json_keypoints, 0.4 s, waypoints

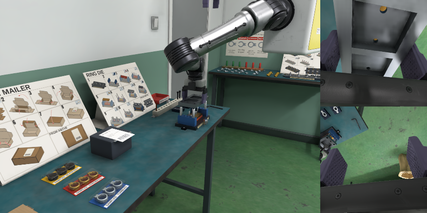R 597 -170 1393, 0 0 -100, 0 -100 0, 94. L 343 270 922, 0 0 -100, -96 -29 0, 90. Base. Camera -418 1217 1271, 69 -65 -31, -68 -73 0
{"right": {"points": [597.3, -170.0, 1513.2, 597.3, -113.1, 1393.2, 597.3, -227.1, 1393.3]}, "left": {"points": [342.8, 269.9, 1042.4, 289.9, 254.7, 922.5, 395.2, 286.2, 922.3]}, "base": [0.0, 0.0, 0.000]}

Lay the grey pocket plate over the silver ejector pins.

{"right": {"points": [597.7, -169.7, 1513.5, 597.7, -112.7, 1393.5, 597.7, -226.7, 1393.5]}, "left": {"points": [343.1, 271.0, 1026.8, 294.9, 257.2, 906.9, 390.6, 285.9, 906.8]}, "base": [0.0, 0.1, 0.000]}
